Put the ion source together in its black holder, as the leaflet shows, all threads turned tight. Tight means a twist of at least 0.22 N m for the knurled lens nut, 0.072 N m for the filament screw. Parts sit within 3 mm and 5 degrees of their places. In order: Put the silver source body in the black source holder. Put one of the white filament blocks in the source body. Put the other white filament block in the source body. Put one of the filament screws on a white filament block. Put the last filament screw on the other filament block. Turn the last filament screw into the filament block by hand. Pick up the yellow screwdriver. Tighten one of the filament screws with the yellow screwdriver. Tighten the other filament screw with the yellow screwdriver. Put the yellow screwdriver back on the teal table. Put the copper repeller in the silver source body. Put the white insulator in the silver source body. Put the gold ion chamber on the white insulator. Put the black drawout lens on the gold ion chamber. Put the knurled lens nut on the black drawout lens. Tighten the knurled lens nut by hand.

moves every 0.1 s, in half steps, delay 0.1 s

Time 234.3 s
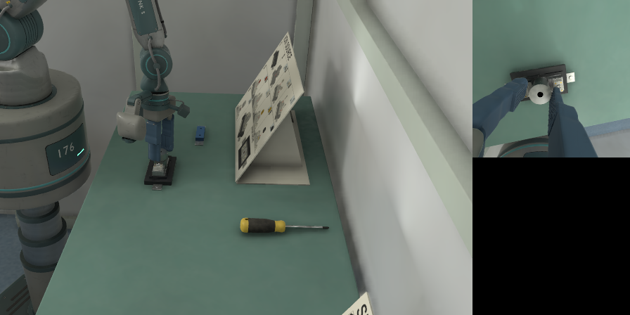C532 R454682534496599491460490409042e428528546

hold
R497498500500502500490
R497498500500500500490
R497498500500500500490
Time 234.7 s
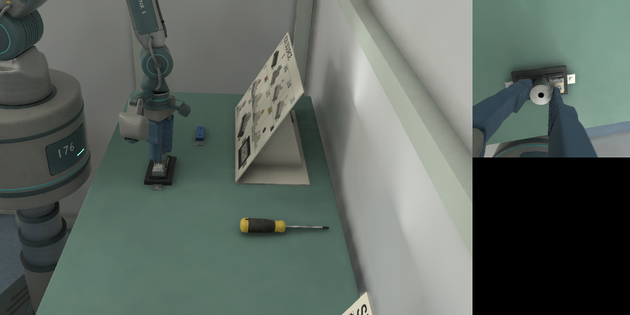C532 R454682534496599491462490408035e428528546

hold
R494498500500512500500
R493498501500530500500
R490498504500558500500
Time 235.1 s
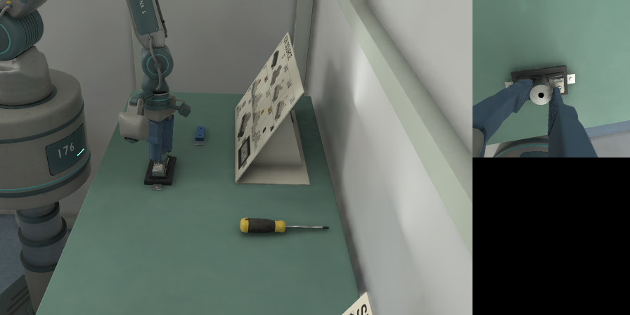C532 R454682534495599490459489409035e428528546

R487498509500586500500
R487498512500606500500
R486498515500612500500
R491498516500612500500
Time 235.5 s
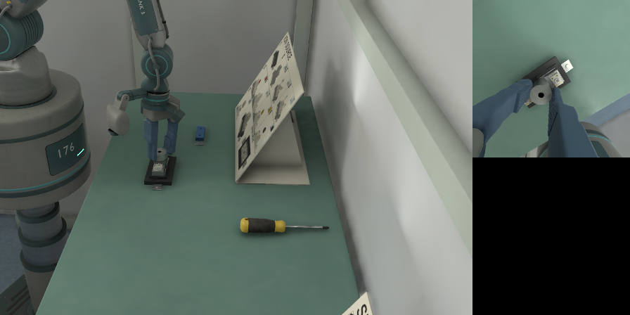C532 R452682536491599494418489444035e428528546

R495498518501612499500
R498498518501612499500
R502498517501612499500
R506498516501612501500
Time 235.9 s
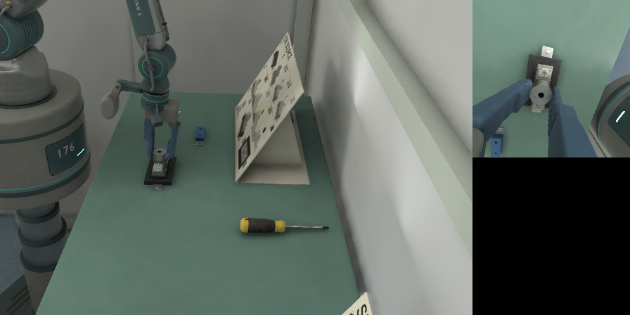C532 R451682539490599502402490519035e428528545

R509498516503612500500
R512498513501612499500
R514498509500612497500
R515498505500612500500
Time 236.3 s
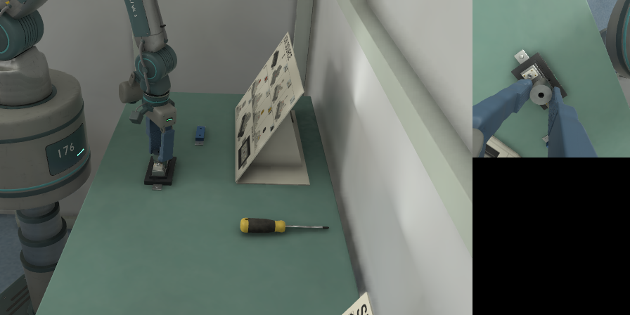C532 R453682542494599509445489583035e428528544

R515498502500612500500
R517498498500612500500
R516498494499612499500
R513498494499600499500
